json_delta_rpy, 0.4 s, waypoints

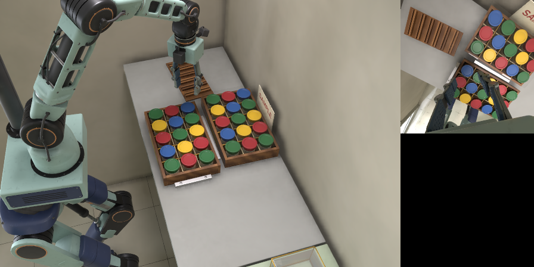R 441 217 159, 1 1 -100, 78 -62 0, 61. Base. Camera 294 -837 1130, 12 65 -75, 98 -18 0

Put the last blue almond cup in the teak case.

{"arm": {"position": {"x": -0.3, "y": 0.1, "z": 25.2}, "rotation": {"roll": -0.1, "pitch": 0.3, "yaw": 0.0}}, "base": {"forward": 0.1, "left": 0.0, "turn_left": 0.0}}
